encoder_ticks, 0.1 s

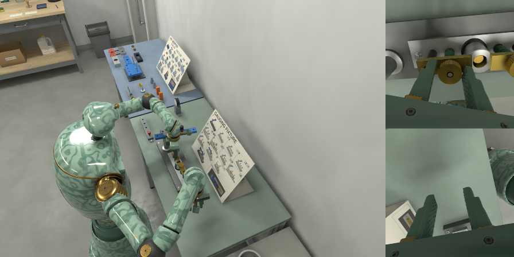R joints 115 79 -83 117 -129 137 86, 393 -387 211, 0 0 -100, -99 13 0, 38. L joints 96 14 -82 100 129 -121 -70, 440 5 114, 0 0 -100, -30 -95 0, 37. Torso joints 281. Base. Camera 182 -898 1252, 26 65 -71, 92 -39 -2
3355,2944,1100,3382,575,3612,3026,38,3143,2205,1117,3189,3517,675,1248,37,281,0,0,2048

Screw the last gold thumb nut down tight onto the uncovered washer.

3355,2944,1101,3382,575,3613,3026,38,3193,2210,1062,3190,3516,750,1508,37,281,0,0,2048
